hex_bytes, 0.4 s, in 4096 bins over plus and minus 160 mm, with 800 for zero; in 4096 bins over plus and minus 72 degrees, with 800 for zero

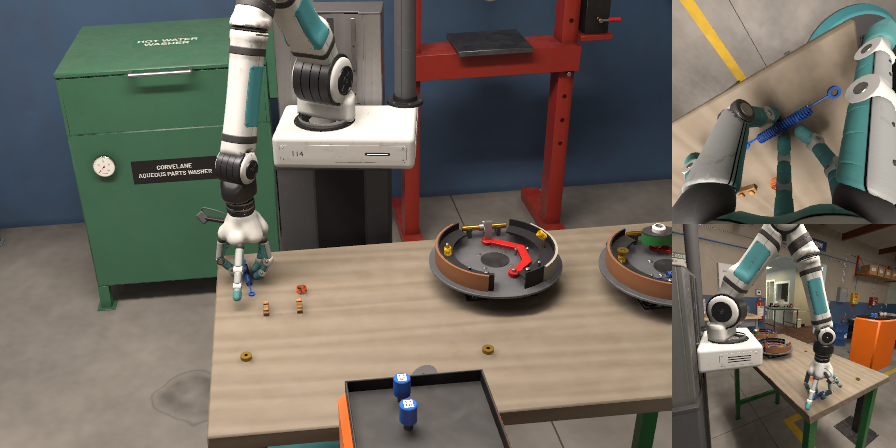R -231 991 1607, 0 100 0, 97 0 23, 28, tips 0 -22 146, 110 -35 132, 13 18 146, -13 18 146, -113 -36 129. Base. Camera 1006, -2 48 88, 100 4 0

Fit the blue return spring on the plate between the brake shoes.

800800800800800800E8A80085C8008008008007DB7C18028317B9801800800800800800800
